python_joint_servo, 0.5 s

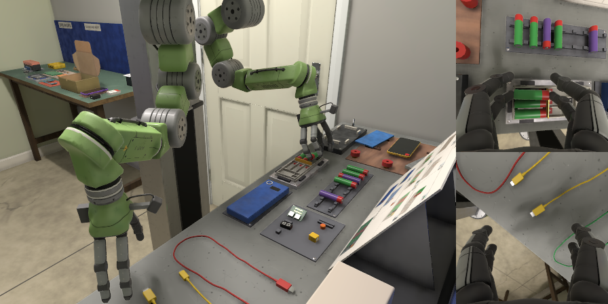R joints 71 -16 67 64 67 -153 50, 220 -570 82, 3 2 -100, 58 -82 0, 126, tips 18 -74 147, 18 74 147, -18 74 147, -18 -74 147. L joints -10 -66 82 86 36 -93 118, 405 107 61, 38 -20 -90, -19 -97 14, 59, tips 18 37 146, 18 -37 147, -18 -38 147, -18 38 146. Torso joints 735. Base. Camera 638 -876 537, -46 77 -44, 87 50 -3
right.servo_j([1.235, -0.285, 1.169, 1.115, 1.165, -2.674, 0.864])
right.gripper.move(0.126)
right.move_thumb(0.018, -0.074, 0.147)
right.move_index(0.018, 0.074, 0.147)
right.move_middle(-0.018, 0.074, 0.147)
right.move_ring(-0.018, -0.074, 0.147)
left.servo_j([-0.167, -1.155, 1.433, 1.501, 0.627, -1.626, 2.064])
left.gripper.move(0.059)
left.move_thumb(0.018, 0.037, 0.146)
left.move_index(0.018, -0.037, 0.147)
left.move_middle(-0.018, -0.038, 0.147)
left.move_ring(-0.018, 0.038, 0.146)
torso.move(0.735)
base.move(0.000, 0.000, 0.000)

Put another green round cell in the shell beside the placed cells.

right.servo_j([1.235, -0.286, 1.171, 1.114, 1.167, -2.675, 0.865])
left.servo_j([-0.168, -1.142, 1.408, 1.488, 0.614, -1.591, 2.047])
left.gripper.move(0.062)
left.move_thumb(0.018, 0.040, 0.146)
left.move_index(0.018, -0.040, 0.147)
left.move_middle(-0.018, -0.031, 0.146)
left.move_ring(-0.018, 0.031, 0.145)
